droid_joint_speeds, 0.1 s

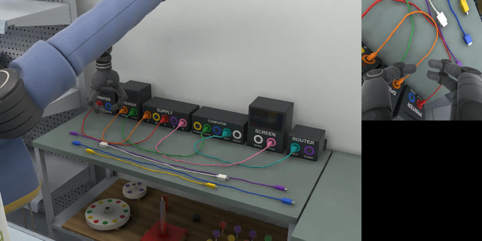R joints 115 4 -118 103 -60 18 37, 675 138 89, 0 -1 -100, -87 49 0, 23, tips 0 -23 159, 15 22 160, -15 22 160. Torso joints 674. Base. Camera -396 -1181 824, 68 60 -42, 65 -76 -2

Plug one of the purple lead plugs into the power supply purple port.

[0.12, -0.16, -0.06, 0.09, 0.14, 0.05, -0.45, 0.85, 0.000, 0.000, 0.000, 0.000, 0.000, 0.000, 0.000, 0.000, 0.000, -0.003, 0.000, 0.000, 0.00]
